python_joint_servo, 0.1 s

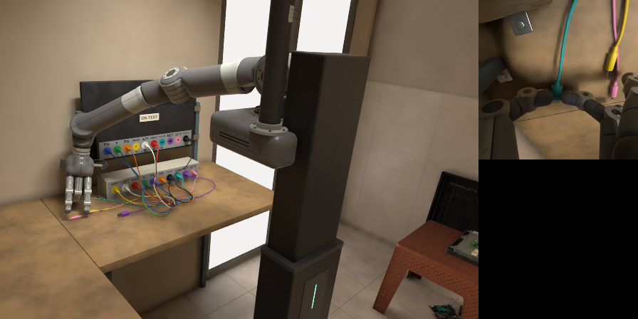R joints -8 99 53 42 140 -62 72, 693 359 27, -2 18 -98, -97 25 6, 10, tips 0 -20 157, 30 107 170, 0 13 160, -30 109 169. Torso joints 982. Base. Camera -623 775 675, 69 -65 -33, -66 -74 8
arm.servo_j([-0.141, 1.721, 0.921, 0.726, 2.452, -1.079, 1.259])
arm.gripper.move(0.010)
arm.move_thumb(0.000, -0.020, 0.157)
arm.move_index(0.030, 0.107, 0.170)
arm.move_middle(0.000, 0.013, 0.160)
arm.move_ring(-0.030, 0.109, 0.169)
torso.move(0.982)
base.move(0.000, 0.000, 0.000)

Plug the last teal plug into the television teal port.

arm.servo_j([-0.140, 1.693, 0.917, 0.760, 2.459, -1.113, 1.276])
arm.gripper.move(0.000)
arm.move_thumb(0.000, -0.015, 0.156)
arm.move_index(0.030, 0.099, 0.174)
arm.move_middle(0.000, 0.007, 0.157)
arm.move_ring(-0.030, 0.105, 0.172)
